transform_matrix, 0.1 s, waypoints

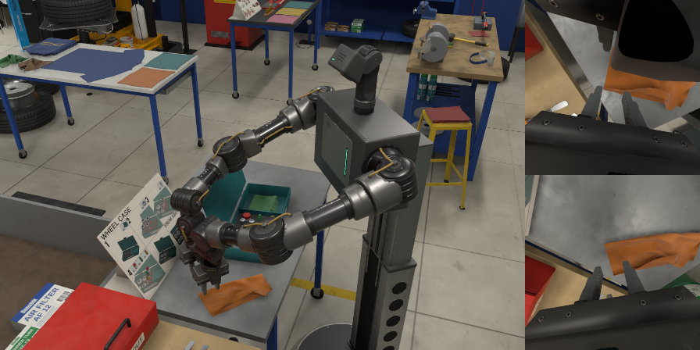R 595 -35 949, -4 17 -99, -97 -23 0, 36. L 577 41 950, 4 -17 -98, -97 -23 0, 36. Base. Camera 734 1236 2168, -23 -81 -54, -96 29 -2
right matrix: 0.228 -0.973 -0.040 0.595 -0.958 -0.231 0.167 -0.035 -0.172 0.000 -0.985 0.949; gripper: 0.036
left matrix: 0.228 -0.973 0.037 0.577 -0.958 -0.231 -0.170 0.041 0.174 0.003 -0.985 0.950; gripper: 0.036
base: 0.000 0.000 0.000

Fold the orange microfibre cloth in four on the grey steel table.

right matrix: 0.228 -0.973 -0.040 0.594 -0.958 -0.232 0.167 -0.035 -0.172 0.000 -0.985 0.936
left matrix: 0.221 -0.975 0.038 0.577 -0.959 -0.224 -0.171 0.041 0.175 0.001 -0.985 0.937
